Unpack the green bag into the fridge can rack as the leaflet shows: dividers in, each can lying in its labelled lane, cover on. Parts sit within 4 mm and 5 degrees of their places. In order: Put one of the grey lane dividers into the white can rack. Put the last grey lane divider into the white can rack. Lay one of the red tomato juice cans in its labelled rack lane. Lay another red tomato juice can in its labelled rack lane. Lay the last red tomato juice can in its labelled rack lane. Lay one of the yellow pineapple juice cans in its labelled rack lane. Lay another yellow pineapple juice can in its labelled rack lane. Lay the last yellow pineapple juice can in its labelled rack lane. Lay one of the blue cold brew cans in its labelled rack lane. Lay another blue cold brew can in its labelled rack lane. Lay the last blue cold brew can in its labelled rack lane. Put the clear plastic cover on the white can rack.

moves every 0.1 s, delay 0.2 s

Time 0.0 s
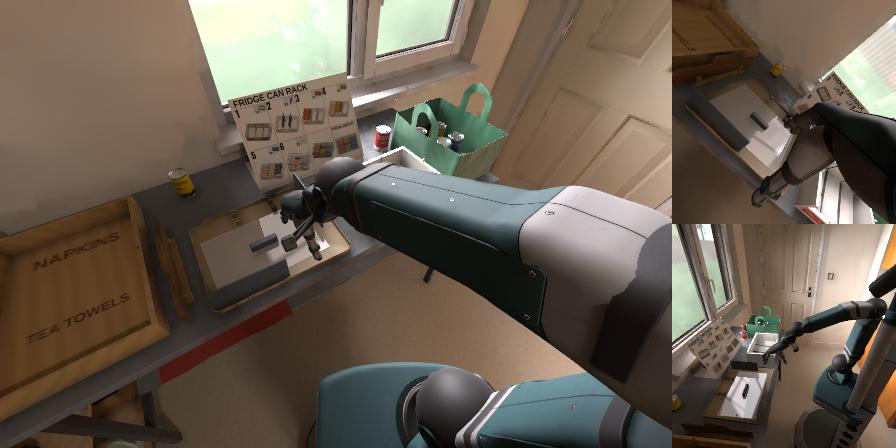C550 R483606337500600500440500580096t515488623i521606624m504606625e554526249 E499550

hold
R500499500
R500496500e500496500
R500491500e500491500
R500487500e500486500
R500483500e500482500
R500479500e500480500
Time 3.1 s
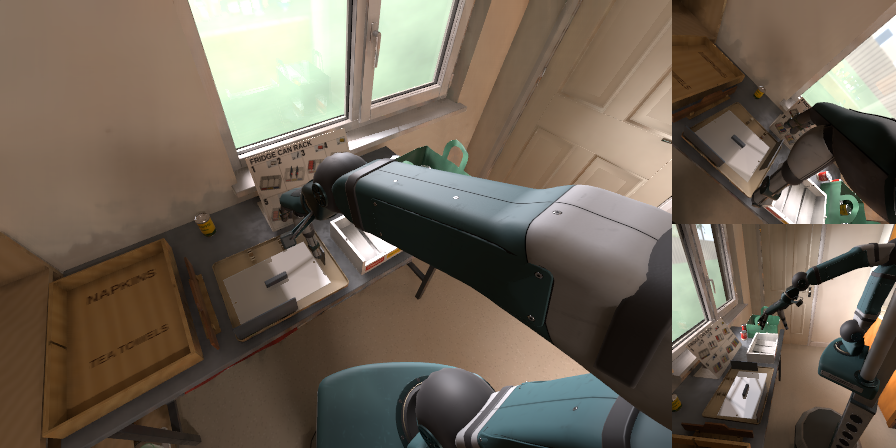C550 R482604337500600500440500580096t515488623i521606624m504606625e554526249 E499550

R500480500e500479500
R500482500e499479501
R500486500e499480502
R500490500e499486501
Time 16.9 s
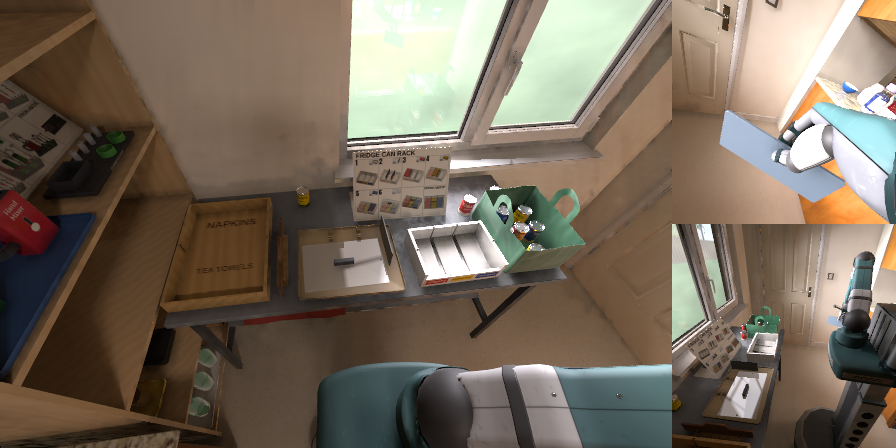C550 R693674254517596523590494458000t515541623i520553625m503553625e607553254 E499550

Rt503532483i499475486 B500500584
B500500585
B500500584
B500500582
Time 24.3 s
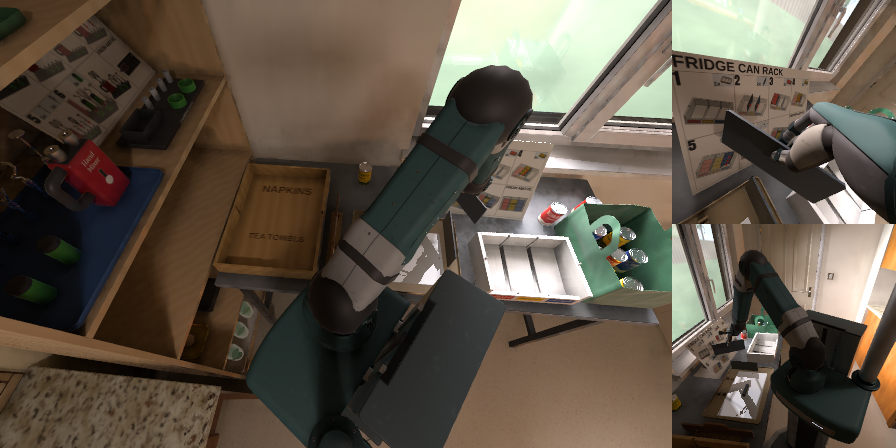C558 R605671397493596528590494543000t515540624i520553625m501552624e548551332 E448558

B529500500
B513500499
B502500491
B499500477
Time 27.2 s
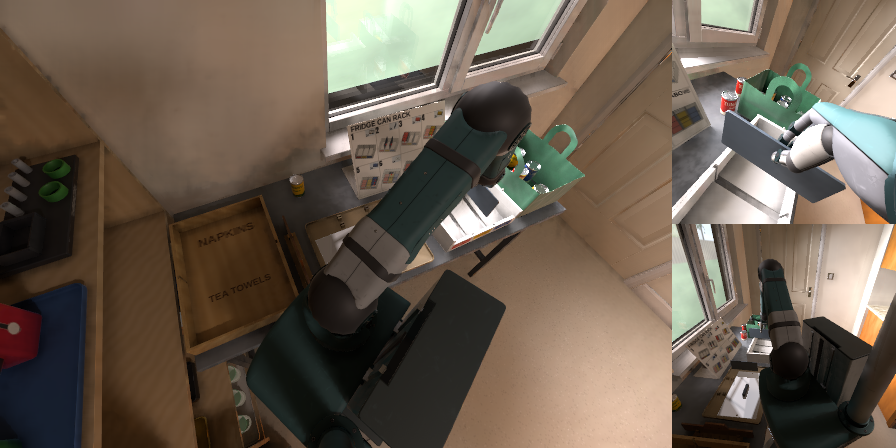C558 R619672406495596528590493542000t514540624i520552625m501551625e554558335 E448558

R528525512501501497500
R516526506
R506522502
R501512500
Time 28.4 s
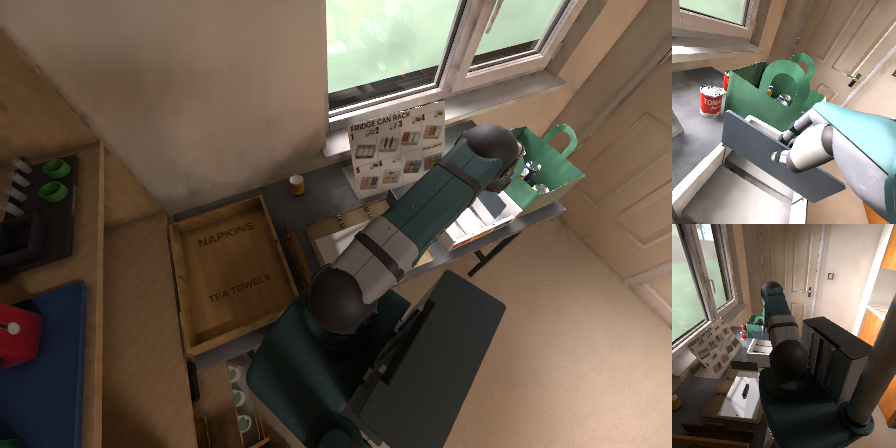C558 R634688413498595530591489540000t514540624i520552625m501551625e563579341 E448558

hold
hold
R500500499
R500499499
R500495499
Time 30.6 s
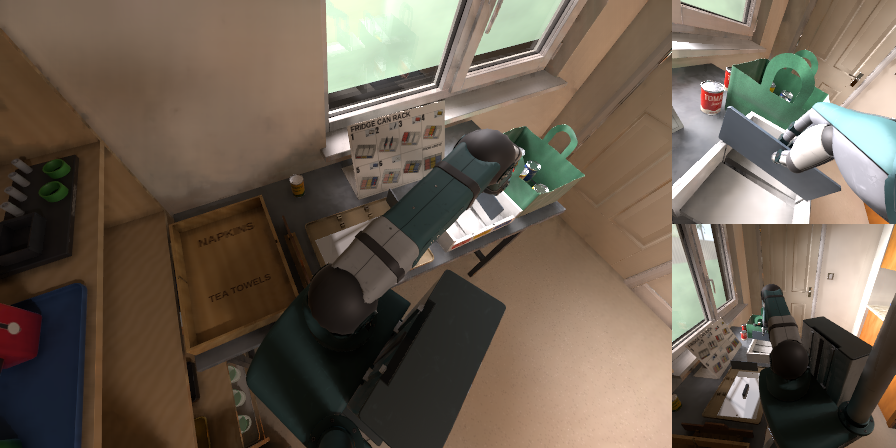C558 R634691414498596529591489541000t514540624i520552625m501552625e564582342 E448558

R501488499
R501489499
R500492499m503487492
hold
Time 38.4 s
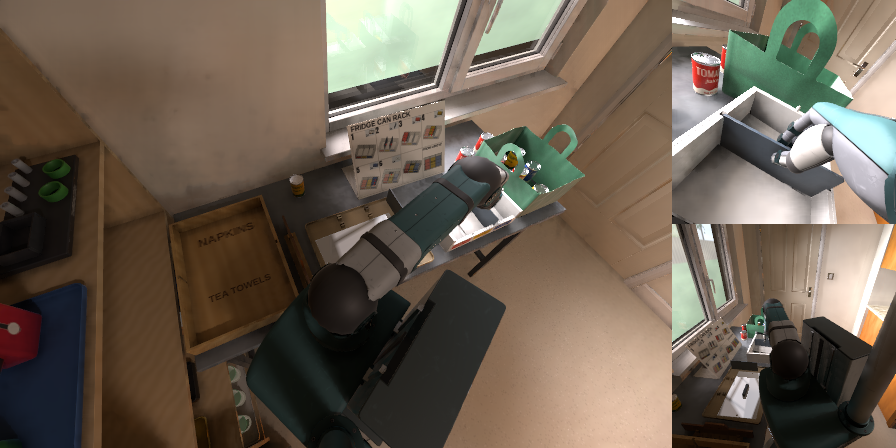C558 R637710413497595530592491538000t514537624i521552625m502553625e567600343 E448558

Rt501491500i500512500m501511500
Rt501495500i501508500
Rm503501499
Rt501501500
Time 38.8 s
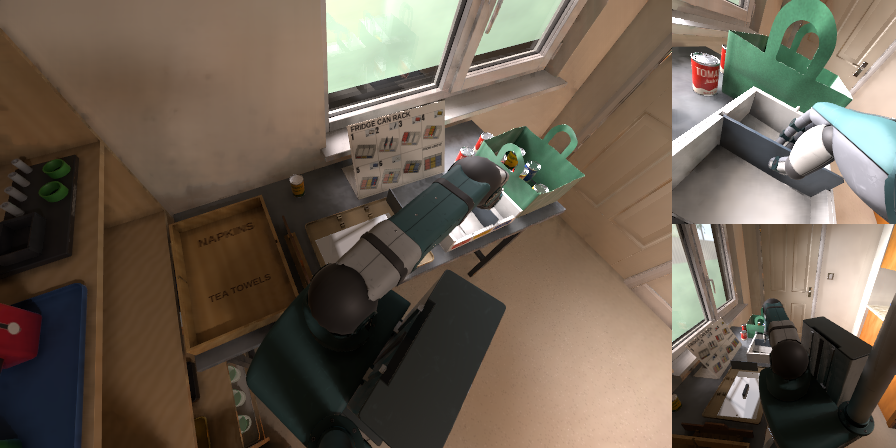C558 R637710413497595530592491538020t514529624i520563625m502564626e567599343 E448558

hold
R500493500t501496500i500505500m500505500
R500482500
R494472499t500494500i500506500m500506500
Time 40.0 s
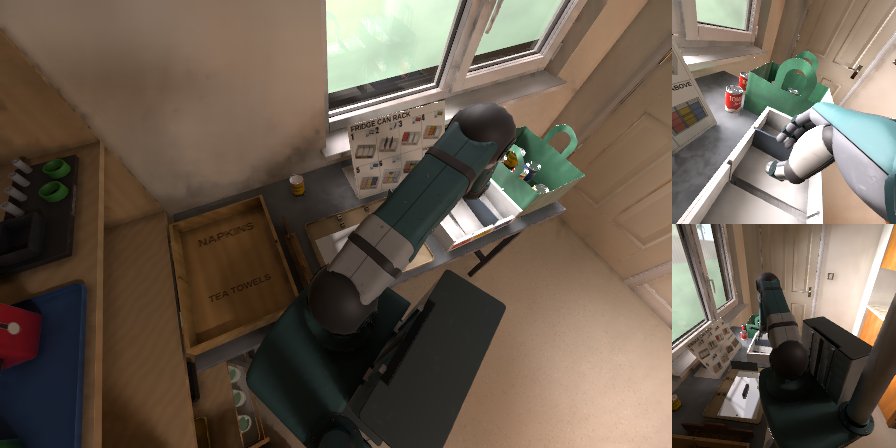C558 R611687409493593537592492537034t515523624i521571625m504571625e557570341 E448558

R443498495505499505500
R443505495505499505500
R443511495506499505500
R445517495506499506500
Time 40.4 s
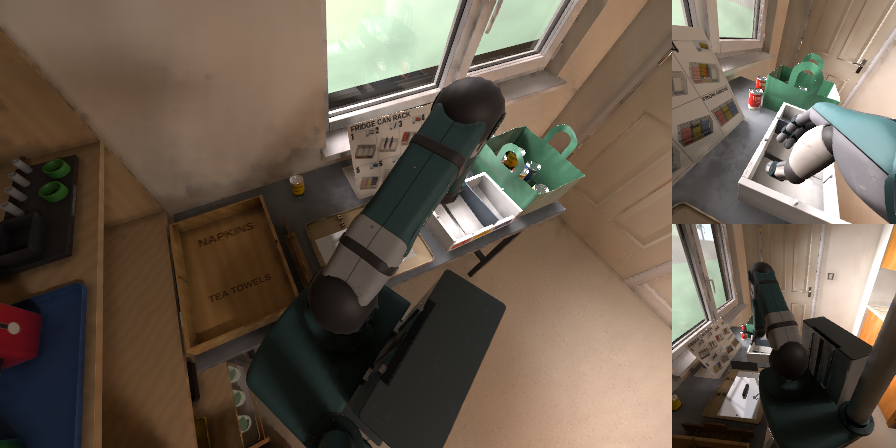C558 R588684406487589543592495538034t515523624i521571625m504571625e549560342 E448558

R448522496506499506500
R459525497505499505500
R475527498503499503500
R488521500
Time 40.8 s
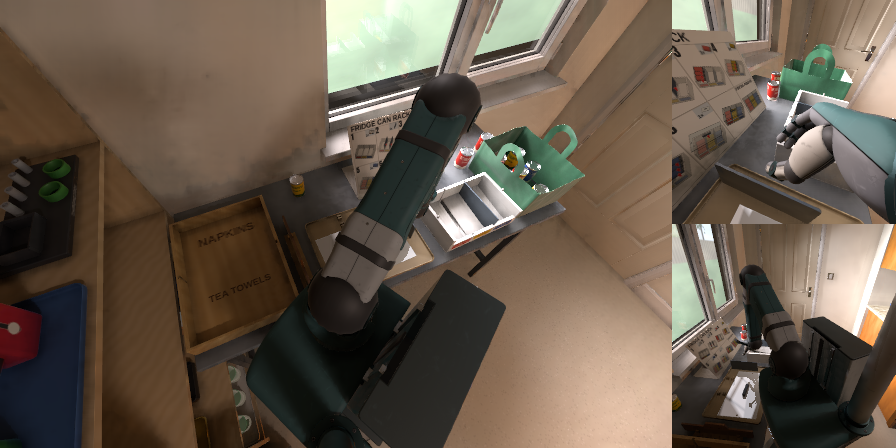C558 R566692404480584550592499539034t515523624i521571625m504571625e543562348 E448558

hold
R499502500
hold
hold
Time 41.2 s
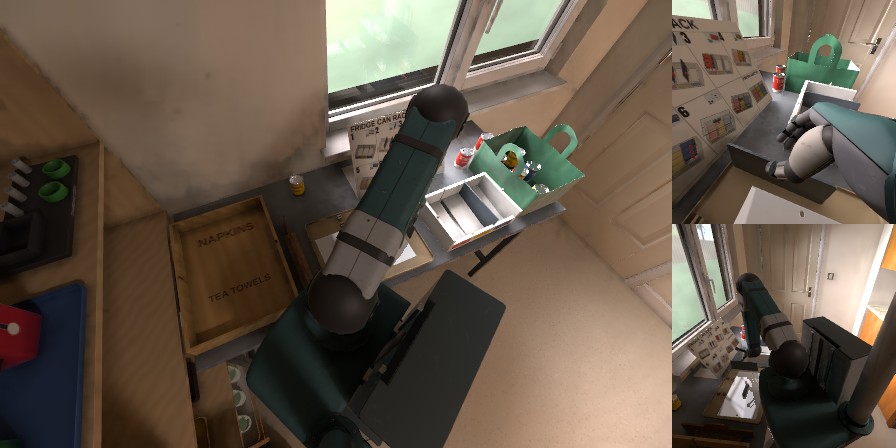C558 R561699403478583552592500540034t515523624i521571625m504571625e542570353 E448558

R500508502t501504500i500499500
R499517503501500501500t501514497i500493499m500496499
R499521502t500505500i500496500m500496500
R500520501t500502501i500497501
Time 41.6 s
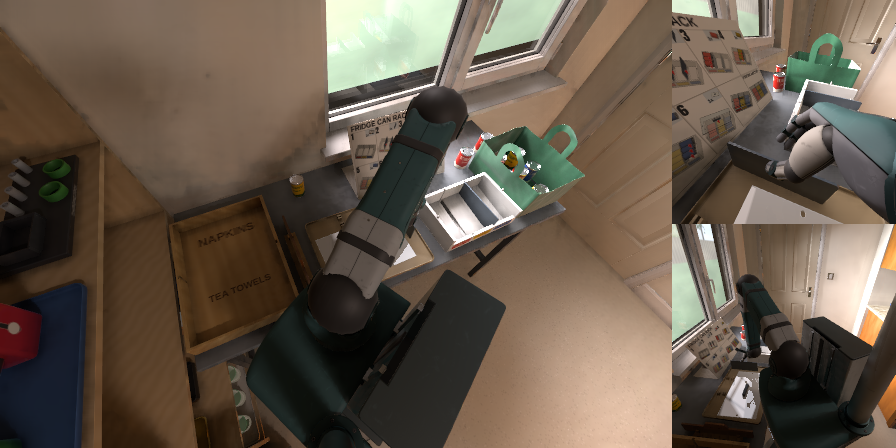C558 R561701404478583552592500540032t515524624i521570625m504571625e542571354 E448558

R500518499i500498501m500497501
R500516499t500505499i500497499m500498500
R500510499t502519494i499488496m500493498
Rt500499500i500499500m500498500
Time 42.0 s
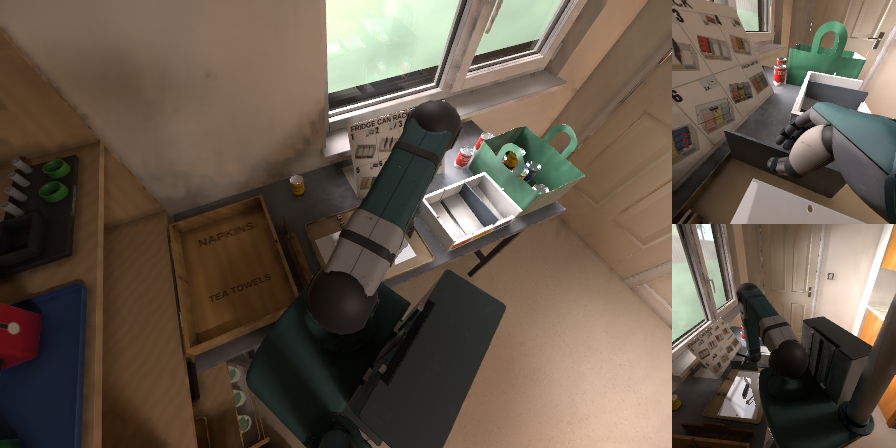C558 R561709404478582552592500539022t515529625i521566626m504567625e544579357 E448558

hold
Rt499495503i501501502m500497501
Ri500497501
R500500500500500500500t500504500i500496500m500495500
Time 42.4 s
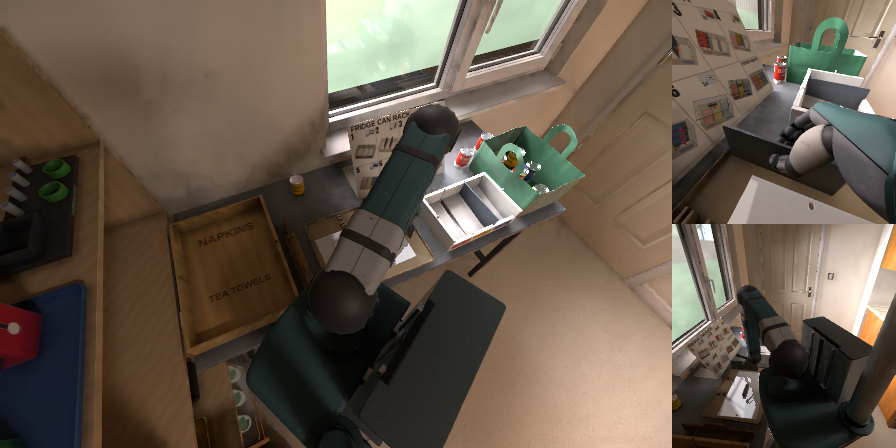C558 R561711404478582552592500539017t515532624i521563625m504564625e544582357 E448558

Rt500506500i500495500m500495500
R500500500t500505500i500494500m500495500
Rt500505500m500495500
Rt500505500i500494500m500495500
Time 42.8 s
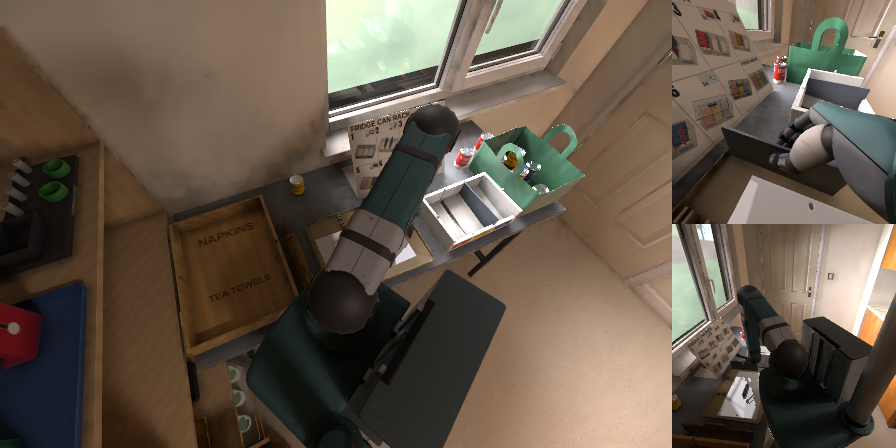C558 R561711404478582552592500539006t515536625i521558626m504557625e544582357 E448558

Rt500501500i500498500m500499500
Rt501515495i499490496m500496498
Rt503529486i498482491m501492495
Rt505538478i498476486m501488492
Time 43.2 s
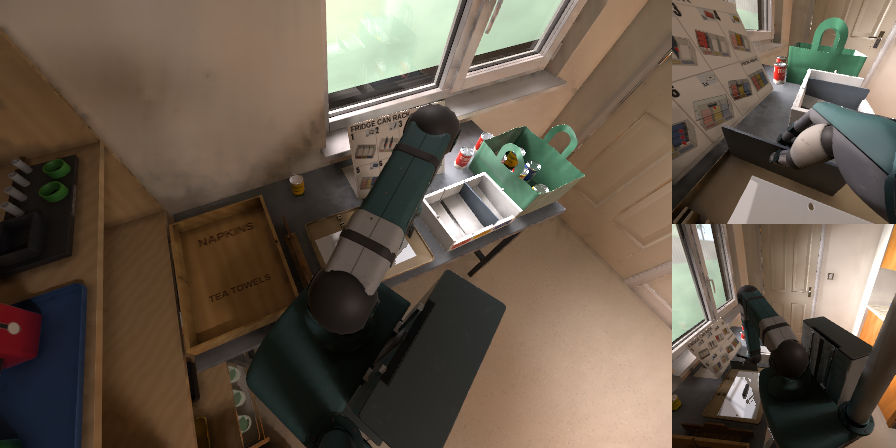C558 R561711404478582553592500539002t515538625i521554626m504555626e544582357 E448558

Rt505536479m501488493
R500500500t505536480i496475487m501486493
hold
hold
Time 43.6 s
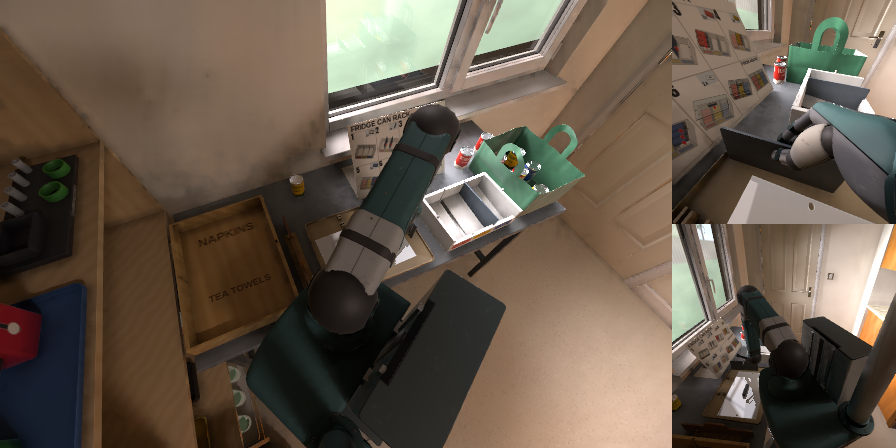C558 R561711404478582552592500539000t515541624i521553625m504554625e544582357 E448558

hold
R500491500
R500482500
R500476500
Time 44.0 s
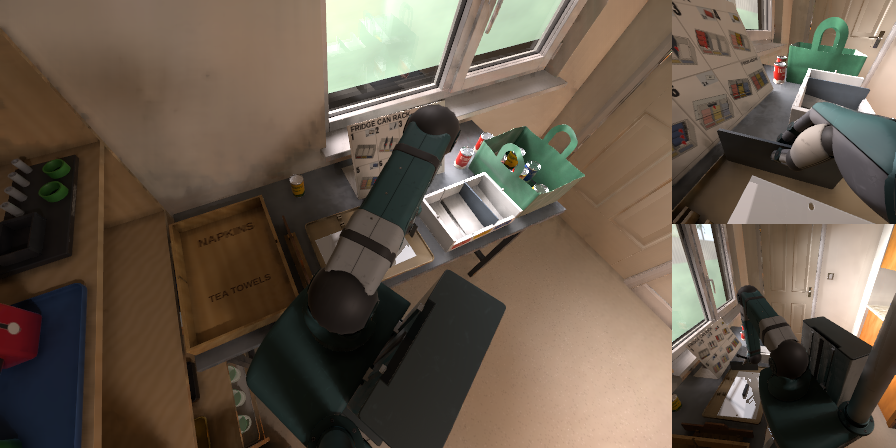C558 R561711404478582552592500539000t515541624i522553626m509554625e544582357 E448558

R500472500t506536480m496485492
R503463498501501500500
R507457495501502499500
R515456490500503498500
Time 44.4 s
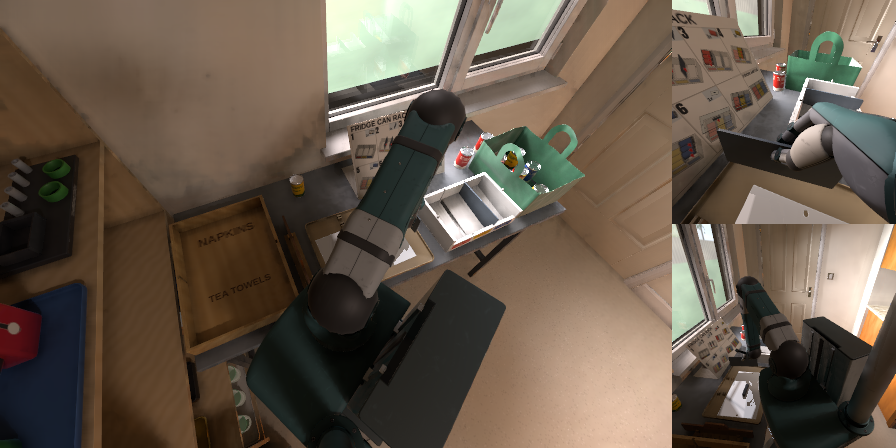C558 R561700404478582553592500539000t515541624i522553626m509554625e543573354 E448558

R523458485500504497500
R529462482501506497500
R531467481501506497500
R526474484501505497500
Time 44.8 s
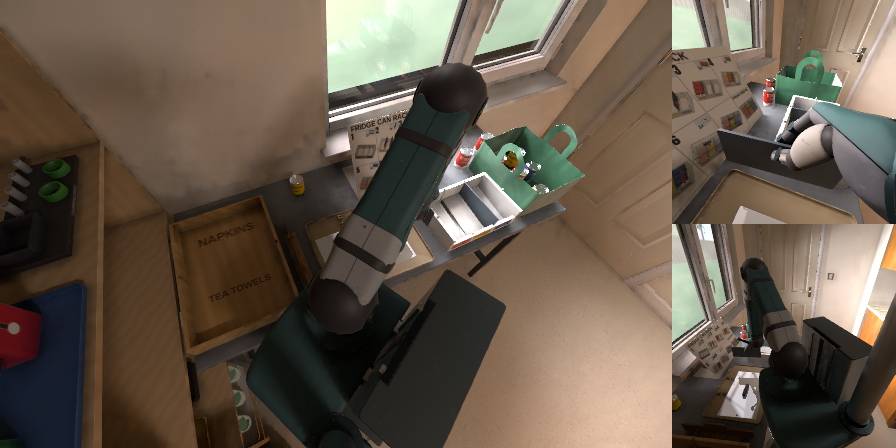C558 R569681399484582555594496534000t516541624i522552626m509554625e541557344 E448558

R519481488500504498500t507536480i497476487m496484491
R510490494500502499500
hold
hold
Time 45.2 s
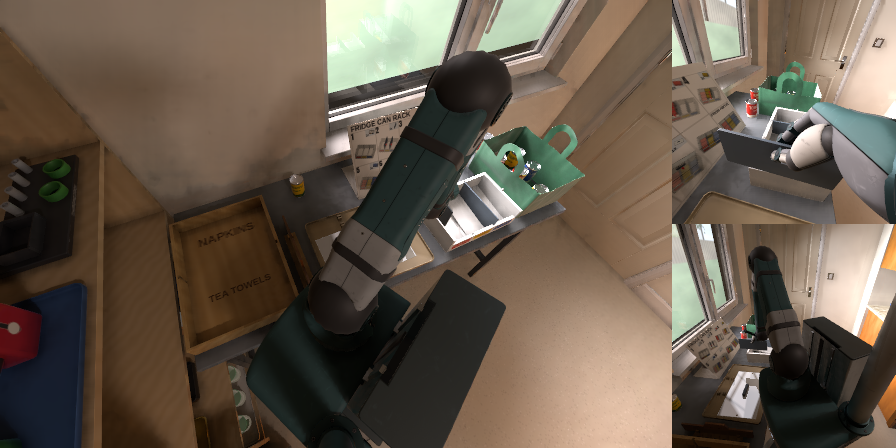C558 R579671393490582556596493527000t516541624i522553626m508554625e542548334 E448558

R500500499m498485492
hold
B500500506
Rt507536479m496484490 B500500518
B500500532
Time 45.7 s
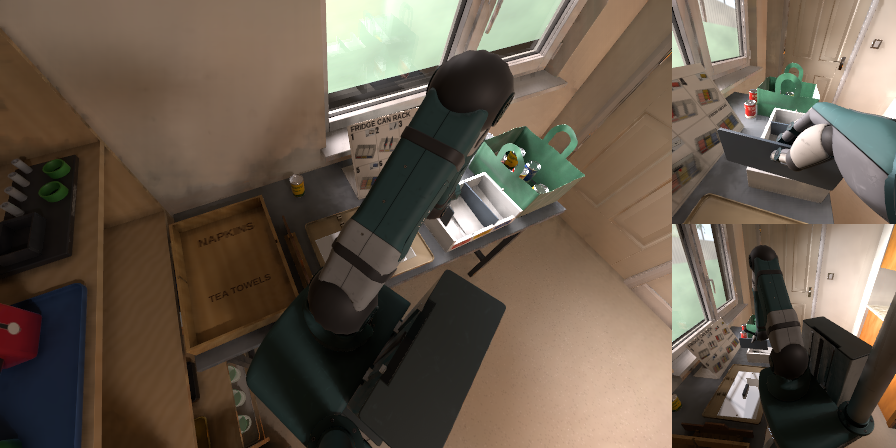C558 R579671393491582556596492527000t516541624i522553626m509554625e542547334 E448558

R499500501 B500500543
Rt508536479m499486492 B500500554
B500500563
Rm500487494 B500500570
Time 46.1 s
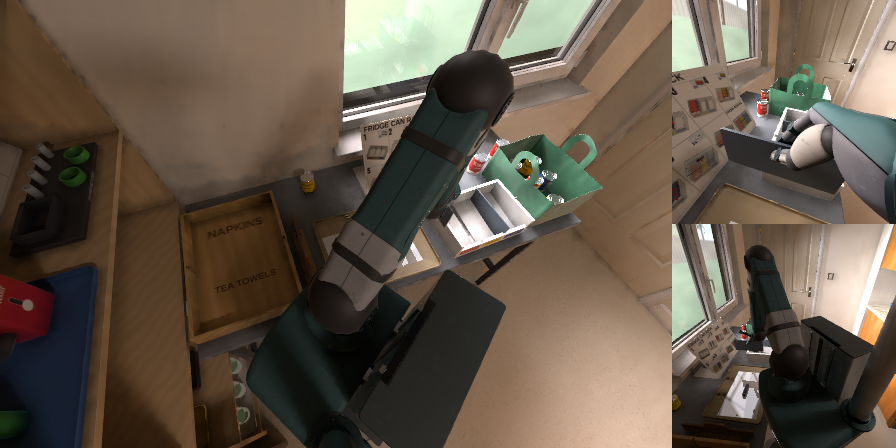C558 R579671393490582556596492527000t516541624i522553626m506554625e542547334 E448558

R499499500m502489495 B500500574
B500500577
B500500577
Rt507536480m501488493 B500500575
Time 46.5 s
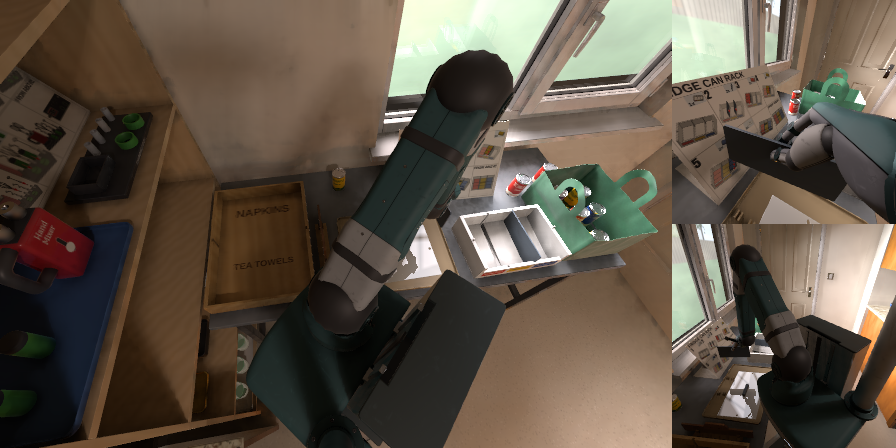C558 R579671393490582556596492527000t517541624i522553626m503553625e542547334 E448558

B500500571
R500500500 B500500564
B500500556
B500500545
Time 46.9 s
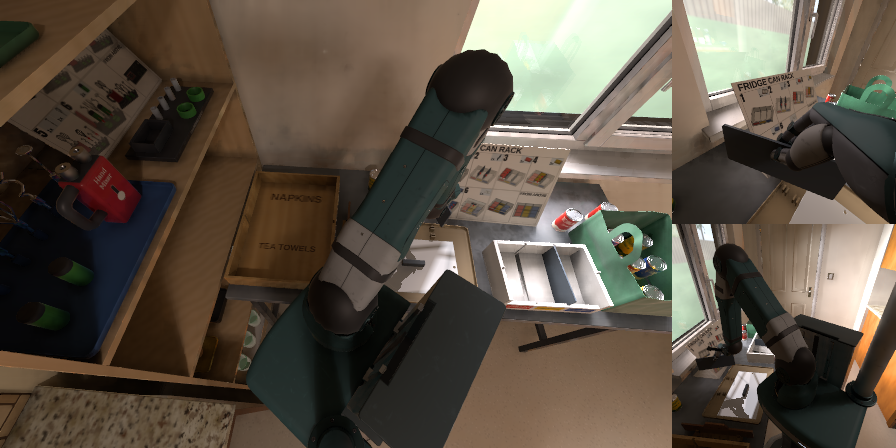C558 R579671393490582556596492527000t517541624i522553626m505553625e542547334 E448558

B500500534
R500500500 B500500521
R501500499 B499500508
B492500493
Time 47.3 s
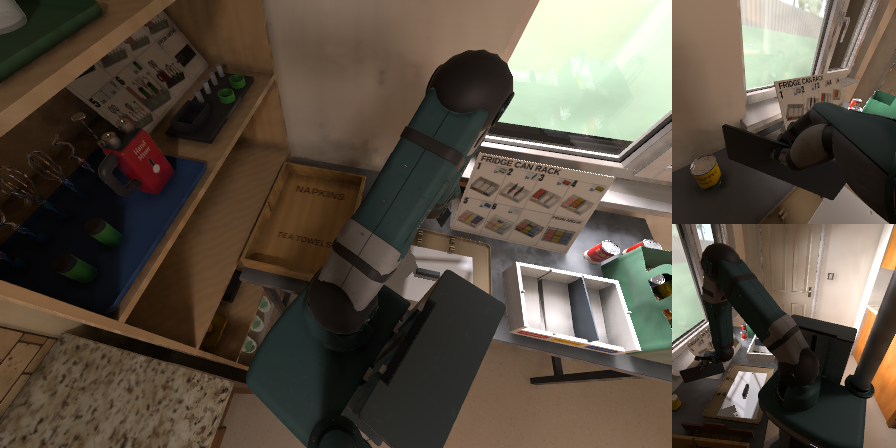C558 R579671393490582556596492527000t517541624i522553626m505553625e542547334 E448558

B480500477
R502499499 B465501462
R503499498 B453502449
R502499498 B445503441
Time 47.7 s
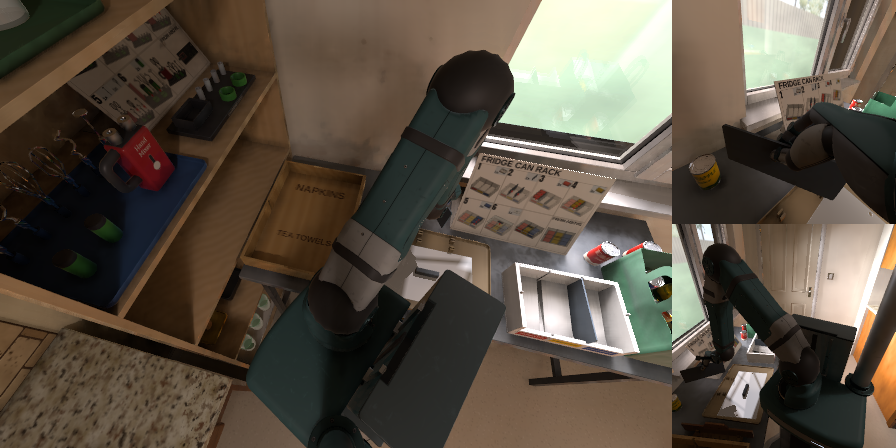C558 R580671393491582556596492527000t517541624i522553626m505553625e543547333 E448558

Rt506536480 B441503437
B440504437
B444503441
B452502451
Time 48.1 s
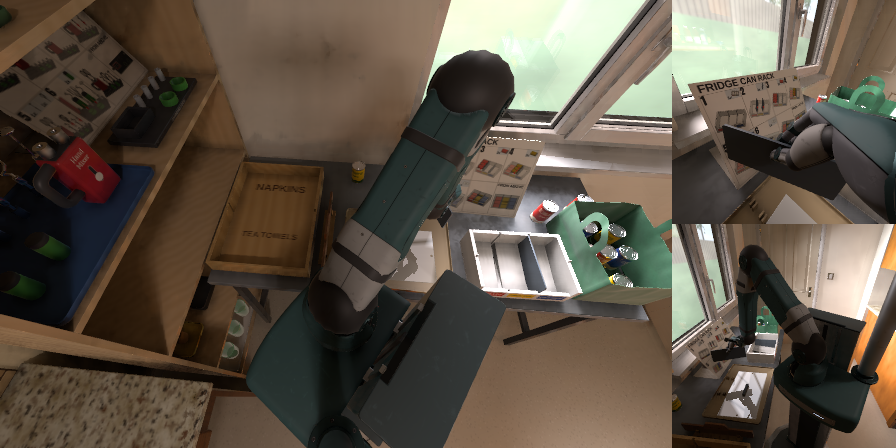C558 R580671393491582556596492527000t517541624i522553626m505553625e542547333 E448558

B464502463
B478501476
B492501492
R498500502
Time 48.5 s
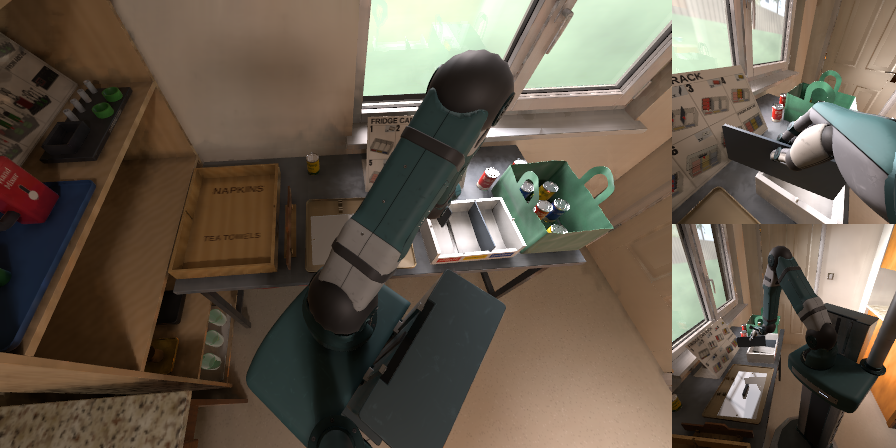C558 R579671393490582556596493527000t517541624i522553626m505553625e541547334 E448558

hold
hold
hold
Rt505535480
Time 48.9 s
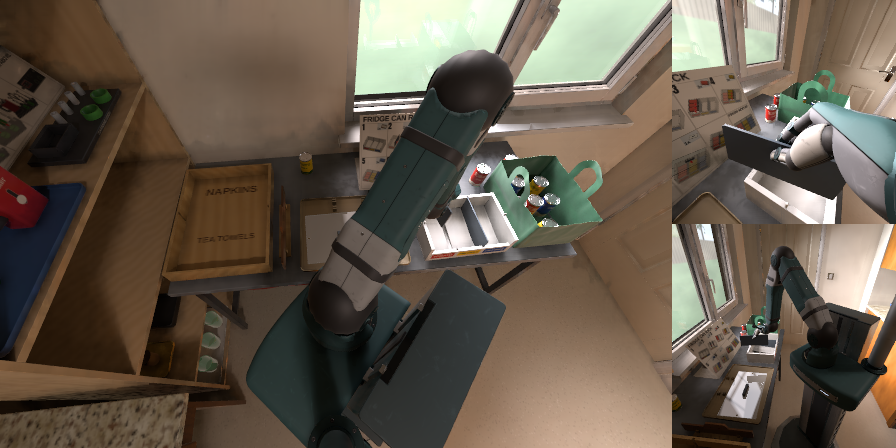C558 R580671393491582556596492527000t517541624i522553626m505553625e542547333 E448558

R499500500
hold
hold
hold
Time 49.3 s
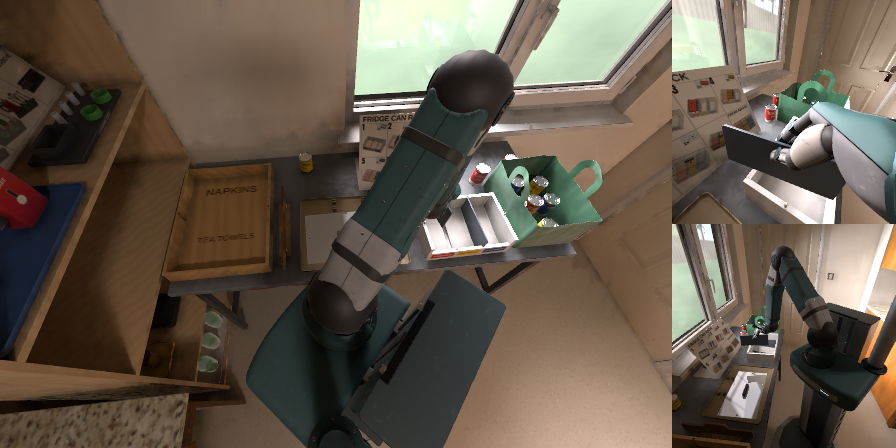C558 R580671393491582556596492527000t517541624i522553626m505553625e542547333 E448558

R510501497500502500500
R522502494500504499500
R536506491500506499500
R544510489500508498500
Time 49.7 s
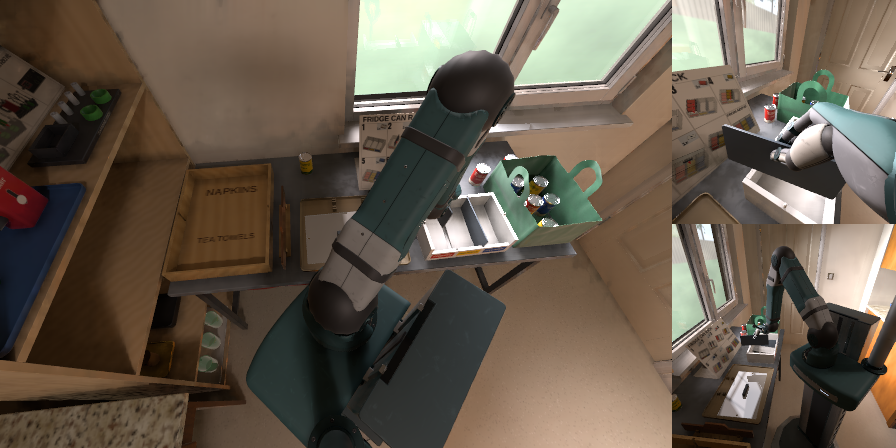C558 R581671393491582556596492526000t516541624i522553626m505553625e543548333 E448558

R543518488501507498500
R536523489501506498500
R523526493500504499500
R510523496
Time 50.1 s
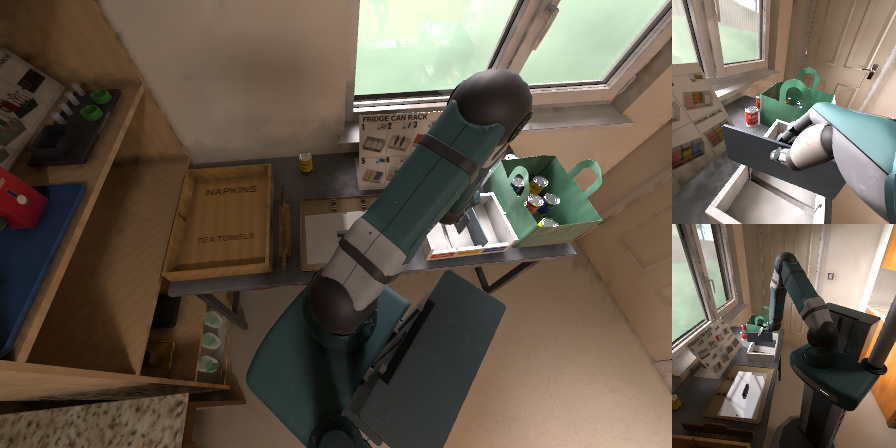C558 R598676389498582557598490517000t516541624i522553626m505553625e551554333 E448558

R503514497
hold
hold
hold
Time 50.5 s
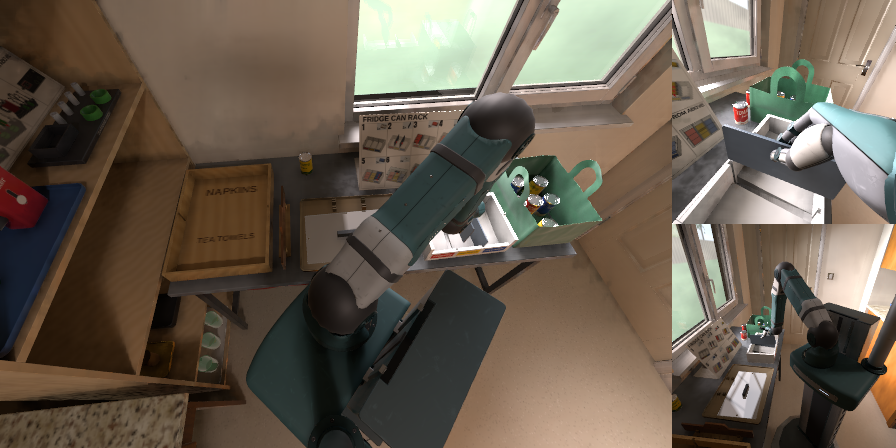C558 R604685388501582557599489513000t516541624i522553626m505553625e557562335 E448558

R500503501
R500507502501500500500
R500509501
R500509500
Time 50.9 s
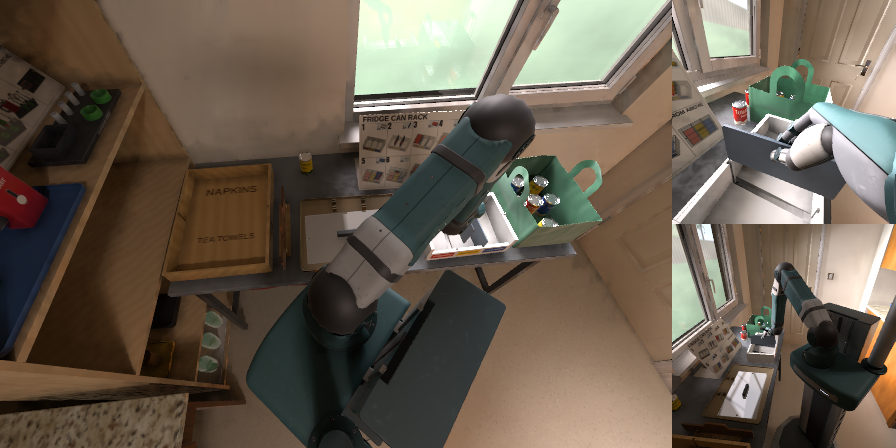C558 R604686388501582557599489513000t516541624i522553626m505553625e558563335 E448558

R500509500
R500508500
R500505500
Rt504535481i497475486m500487493
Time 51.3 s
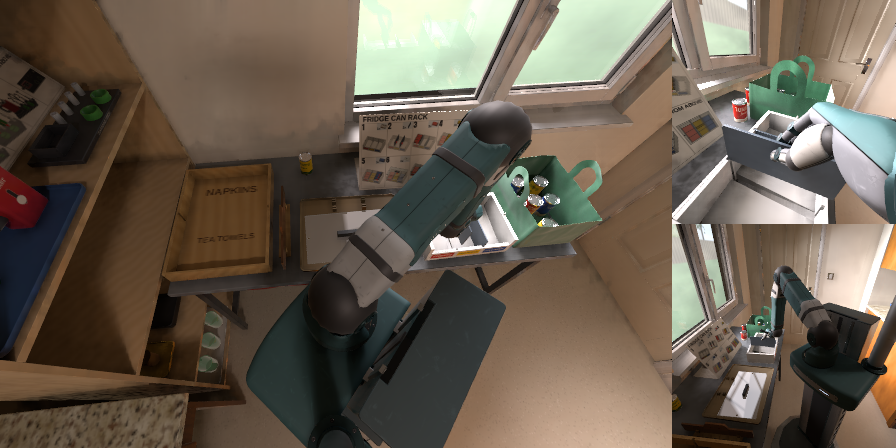C558 R604690388501581558599489513000t516541624i522553626m505553625e559566337 E448558

hold
hold
R499507501m503491495
R499514502
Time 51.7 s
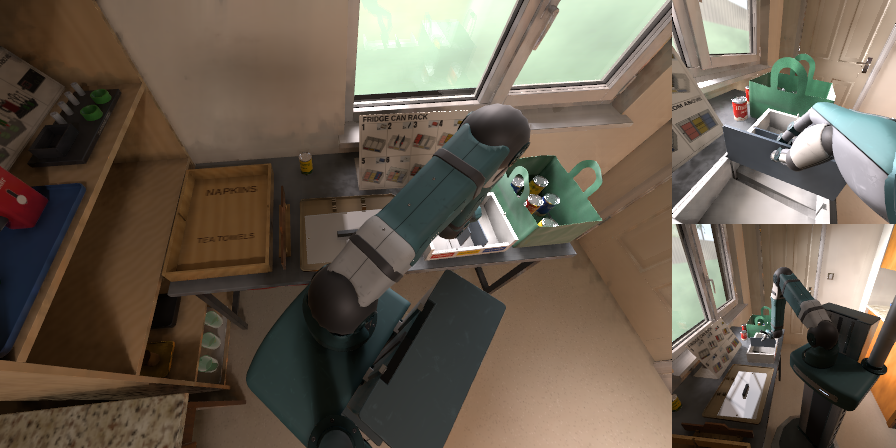C558 R604691388501581558599489513000t515541624i521553626m501553625e560567337 E448558

R499516501
R499514500m502489494
R499513500
R499514500
